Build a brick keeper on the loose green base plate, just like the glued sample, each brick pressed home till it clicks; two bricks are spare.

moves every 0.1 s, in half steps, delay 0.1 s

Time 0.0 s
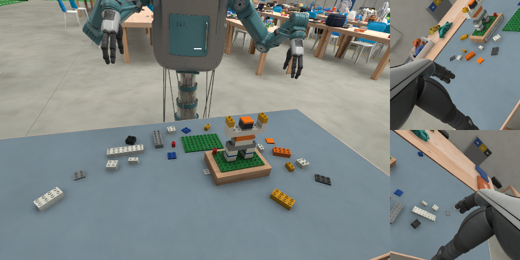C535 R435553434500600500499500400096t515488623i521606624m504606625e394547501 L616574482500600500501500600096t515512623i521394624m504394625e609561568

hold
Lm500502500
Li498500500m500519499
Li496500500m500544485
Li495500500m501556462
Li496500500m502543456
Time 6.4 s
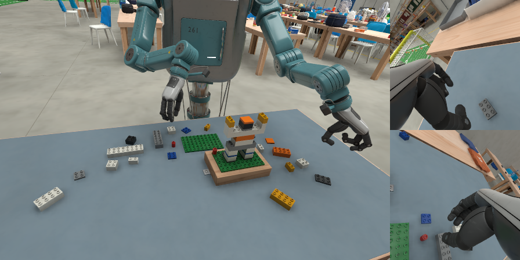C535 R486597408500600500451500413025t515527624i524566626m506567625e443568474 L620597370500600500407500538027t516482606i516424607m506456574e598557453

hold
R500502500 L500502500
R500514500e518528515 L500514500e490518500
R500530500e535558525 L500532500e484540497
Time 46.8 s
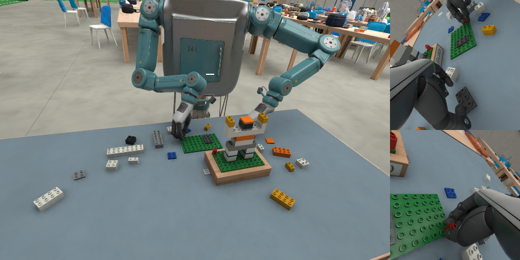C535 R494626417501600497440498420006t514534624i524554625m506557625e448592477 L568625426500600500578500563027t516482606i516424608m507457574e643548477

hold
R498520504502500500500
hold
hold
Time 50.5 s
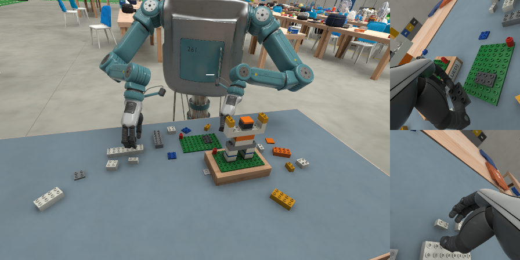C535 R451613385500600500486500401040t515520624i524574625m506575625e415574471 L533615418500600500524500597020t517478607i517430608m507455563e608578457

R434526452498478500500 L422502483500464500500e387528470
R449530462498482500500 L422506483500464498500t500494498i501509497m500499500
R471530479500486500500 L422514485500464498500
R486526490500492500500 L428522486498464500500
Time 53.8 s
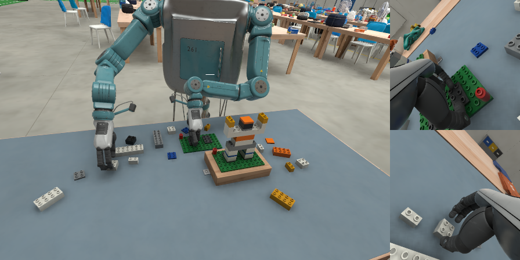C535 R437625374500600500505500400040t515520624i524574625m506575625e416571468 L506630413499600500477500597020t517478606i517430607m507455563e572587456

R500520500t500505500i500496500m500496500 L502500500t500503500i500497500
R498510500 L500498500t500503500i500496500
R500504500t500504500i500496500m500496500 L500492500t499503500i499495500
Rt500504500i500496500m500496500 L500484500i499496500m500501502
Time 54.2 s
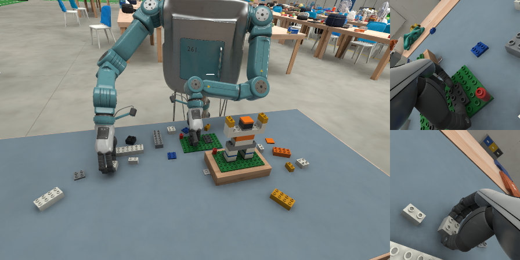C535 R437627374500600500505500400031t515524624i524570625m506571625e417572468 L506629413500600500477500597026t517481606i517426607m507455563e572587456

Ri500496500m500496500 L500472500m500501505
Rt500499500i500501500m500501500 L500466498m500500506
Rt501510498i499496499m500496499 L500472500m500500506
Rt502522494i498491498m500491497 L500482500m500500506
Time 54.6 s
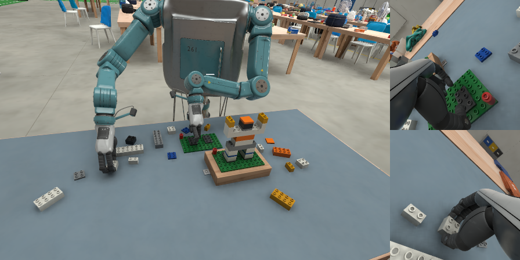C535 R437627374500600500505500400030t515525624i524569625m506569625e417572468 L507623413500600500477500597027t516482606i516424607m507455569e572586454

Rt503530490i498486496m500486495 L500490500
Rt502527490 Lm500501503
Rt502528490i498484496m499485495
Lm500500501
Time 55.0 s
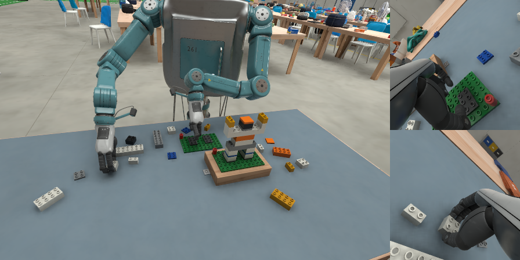C535 R437627374500600500505500400026t515528624i524568625m507568625e417572468 L507622413500600500477500597027t516482606i516424607m507456573e572586454

Li500500501
Lt501502504i500496506m499500505
Lt503509513i501487515m499499521
Lt500519517i505477516m498478542
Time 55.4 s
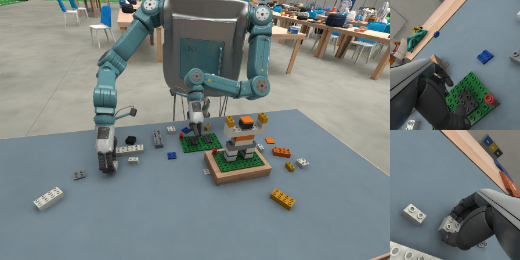C535 R437627374500600500505500400026t515527624i524568625m506568625e417572468 L507622413500600500477500597032t517485611i516419614m506457580e572586454

Lt498525513i507476510m500445545
Lt498521505m501446530
Li504495500m502459511
Lt499505499i502499500m501480500
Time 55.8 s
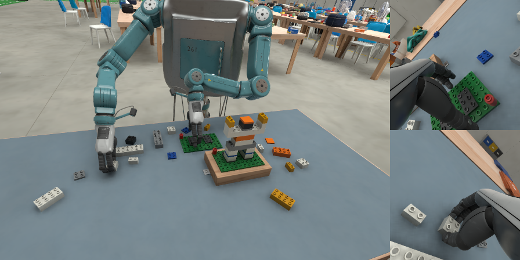C535 R437627374500600500505500400026t515527624i524568625m506568625e417572468 L507622413500600500477500597096t516510624i523395624m506403626e572586454

hold
L500500500500502500500t499498501i500505501m500502499
L502492500500504500500t500491501i500511501m500511500
R500500500 L506480500500506500500t500489501i500512501m500512500
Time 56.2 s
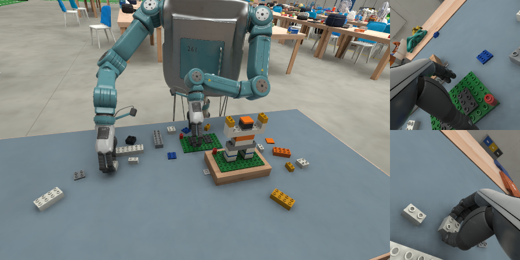C535 R437627374500600500505500400026t515527624i524568625m506568625e417572468 L507621413500600500479500598095t515510624i524400626m506399625e572586454

R500490500 L518472501500510500500t500487501i500511500m500512500e525488485
R504478502 L532470499500514498500i500511500m500512500
R518464509498498500500 L548474500500518498500i500511500m500512500
R533456517500496500500 L560478500500520500500t500497498i500511500m500512500
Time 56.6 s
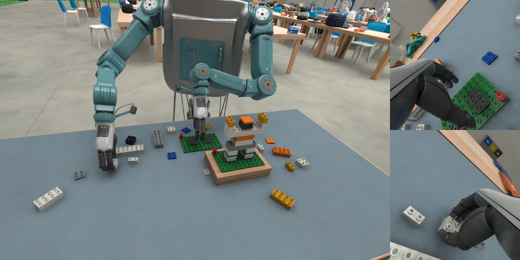C535 R439623375500600500505500400026t515527624i524568625m506568625e415572468 L513616413500600500488500599067t515496625i524415626m506415625e581584451

R559456530500494500500 L568486500502522500500t500493499i500511500m500511500
R581460541500492500500e496502508 L570492500502522500500t500491500i500505500m500505500
R590468549500492500500e502506504 L568498500500522500500t500489500i500505500m500504500
R592474549502492500500 L568500500500520500500t500499500i500502500m500501500
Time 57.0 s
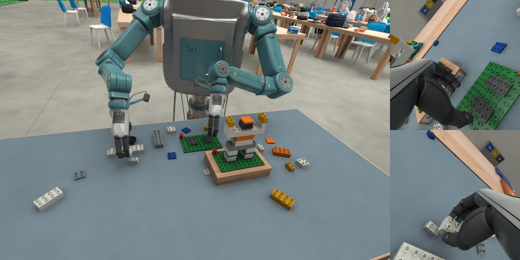C535 R451615382500600499510499400026t515527624i524568625m506568625e414572470 L526613413500600500502500600051t515490625i524424626m506424625e594581453

R596480549502492500500 L570506500500520500500t500494499i500506499m500505499
R596482549500492500500 L570508500500522500500t500499500i500501500m500501500
R596486551500492500500 L568512500500522500500t500495500e583458529
R596492551502492500500 L566516500502520500500t500496500i500501500m500501500
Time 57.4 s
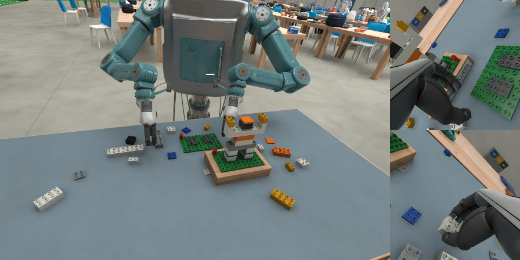C535 R472611392499600499515499401026t515527624i524568625m506568625e418575470 L540615413500600499519501598042t515484624i524427625m506427625e613576459

R596496549502492500500 L556520500502518500500t501487498i499505499m500505499
R596500549500492500500 L544522499500514500500t500498500i500499500m500499500
R596508551500492500500 L526520499500510500500
R592518549502492498500e550520496 L512516500500508500500
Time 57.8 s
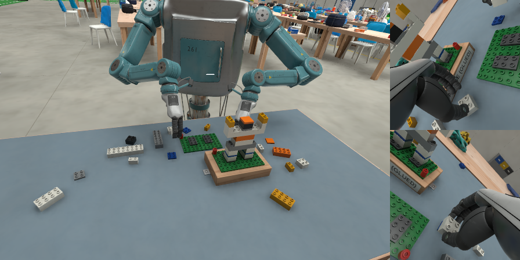C535 R495611405499600499522500402026t515527624i524568625m506568625e430581468 L552619413500600500531500595036t515478624i523427625m506427625e627568466

R573532538502494498500 L504510500
R547542524500496500500
R524538513
R506528504
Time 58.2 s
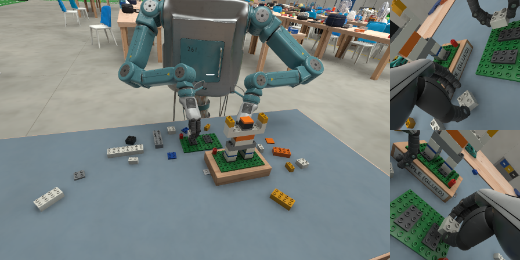C535 R506618411499600500525500403026t515527624i524568625m506568625e437585469 L552621414500600500533500594040t515480624i524426626m506426625e628568466

R500516500
R500508500
hold
hold
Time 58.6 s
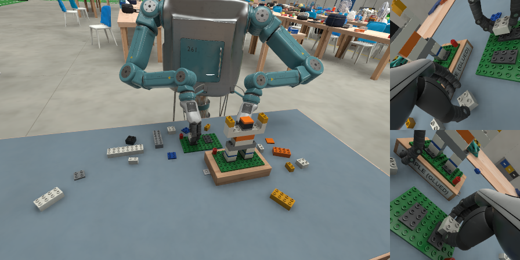C535 R506620411500600500525500403026t515527624i524568625m506568625e437585470 L552621414500600500533500594040t515480624i524426626m506426625e628568466

hold
R500506500500498500500
R502512502
R502512502500498500500
R502510500
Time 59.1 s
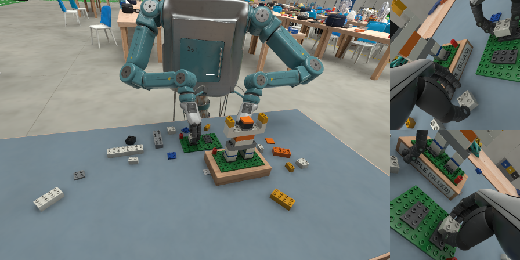C535 R506622411500600500526500403026t515527624i524568625m506568625e437586471 L552621414500600500533500594040t515480624i524426626m506426625e628568466

R500508500
R500506500t501528490m500486494
R500506500
R500508500
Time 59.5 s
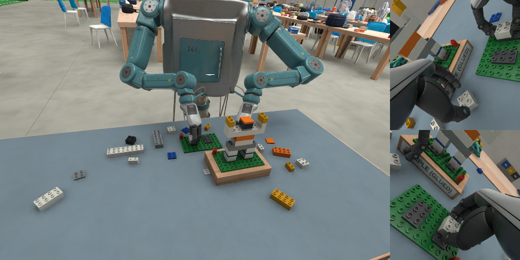C535 R506623411500600500526500404026t515527624i524568625m506568625e437586471 L552620414500600500533500594040t515480624i524426626m506426625e628568466

R500512500
R498516500
R498520500
R498520502
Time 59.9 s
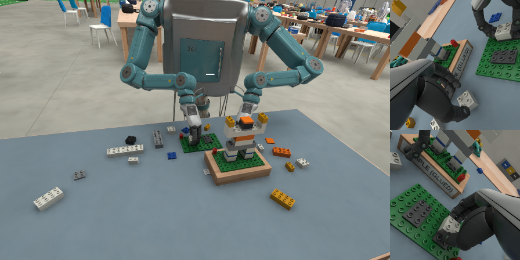C535 R506624411500600499526499403026t515527624i523567625m506567625e437586472 L552620414500600500533500594040t515480624i524426626m506426625e628568466

hold
Rt503529489
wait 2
R498510502t502515496i499493498m500493498 L500510496
R498502502t500500501i500499500m500499500 L500522496
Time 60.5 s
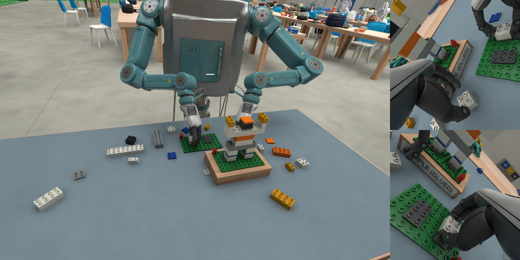C535 R506624411500600499526499403026t515527624i523567625m506568625e437587472 L552621413500600500533500594040t515480624i524426626m506426625e627568466

R500500502t500499500i500501500m500501500 L500528498
Rt500499500i500501500m500501500 L500528500t500497500i500503500m500503500
Rt500499500i500502500m500502500 L500520500t500495500i500506500m500505500
R500498500t500498500i500503500m500503500 L500510500
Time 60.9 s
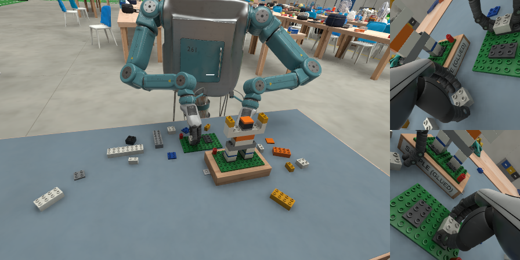C535 R506624411500600500526500403031t515524624i524569626m506570625e437587472 L552627413500600500533500594035t515478624i524428626m506428625e626570467

R500490500t500493500i500506500m500507500 L500504500t500495500i500506500m500505500
R498478498t500494500i500505500m500505500 Lt500496500i500506500m500505500
R498462498t500497500i500503500m500502500 Lt500501500i500501500m500505500
R500454500e497484482 Lt500494499i500503499m500502499
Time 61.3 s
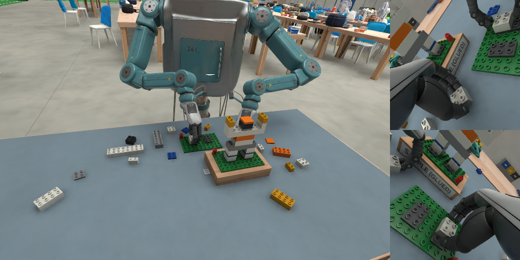C535 R506620411500600500526500403042t515519625i524575626m506575625e437586470 L552627413500600500533500594029t515476625i524433626m506433626e626570467

R502460500 Lt501482495i499508497m500506497
R500474500 Lt503471491i498513496m500510496
Lt503470489i498515495m500512495
Lt503470490m499513495
